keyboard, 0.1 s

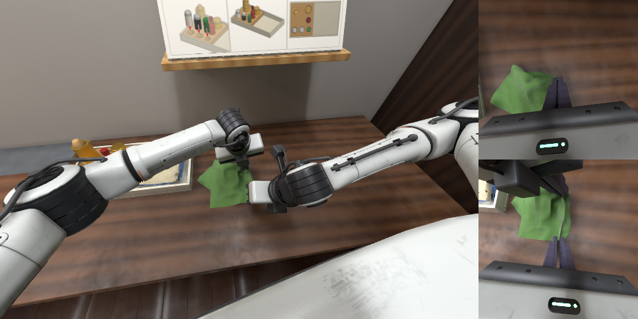R 45 477 259, -28 89 37, 96 24 14, 7. L 19 476 389, 13 93 34, 97 -19 15, 2. Base. Head -19 49. Camera 1306, 0 75 66, 100 0 0

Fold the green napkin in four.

R> x2 L> a3 r6 s1 z30
